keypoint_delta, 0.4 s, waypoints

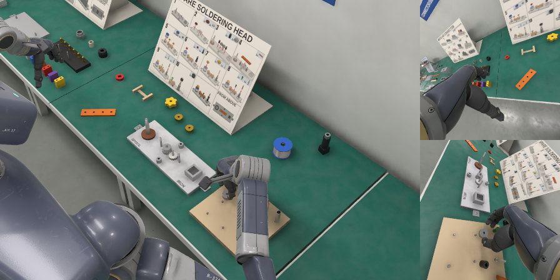R 41 1045 764, 0 100 0, -30 0 95, 33, tips 15 23 124, 24 71 126, 6 71 125, -10 40 66, -21 39 59. L -472 903 1081, 0 100 0, -31 0 -95, 96, tips 15 12 123, 21 -106 124, 4 -106 125, -13 -107 122, -28 -104 102. Base. Camera 1097, 0 74 67, 100 0 0

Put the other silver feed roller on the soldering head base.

R500526501499500501502501493t500500500i499500500m500500500r500500500l500500500 L500500500 B500500500
